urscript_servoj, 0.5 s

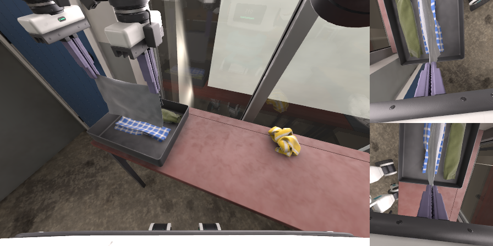R joints 125 -13 -109 54 128 -91 -8, 474 92 1069, 8 -4 -100, 93 -36 9, 2. L joints 120 41 -105 67 108 -98 -86, 561 318 1070, 8 -4 -100, -93 36 -9, 2. Torso joints 314. Base. Head 0 49. Camera 148 1 1280, 66 0 -75, 0 -100 0
servoj([2.1888, -0.2204, -1.8974, 0.9425, 2.2343, -1.5866, -0.1357]) # right
rq_move(250) # right
servoj([2.0860, 0.7189, -1.8394, 1.1627, 1.8922, -1.7031, -1.5092]) # left
rq_move(250) # left
set_torso([0.314])
set_base([0.000, 0.000, 0.0000])
set_head([-0.0015, 0.8512])

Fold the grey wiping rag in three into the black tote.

servoj([2.1897, -0.2117, -1.8958, 0.9535, 2.2338, -1.5828, -0.1349]) # right
rq_move(255) # right
servoj([2.0847, 0.7101, -1.8409, 1.1569, 1.8914, -1.7075, -1.5064]) # left
rq_move(255) # left
set_base([0.000, 0.000, -0.0020])
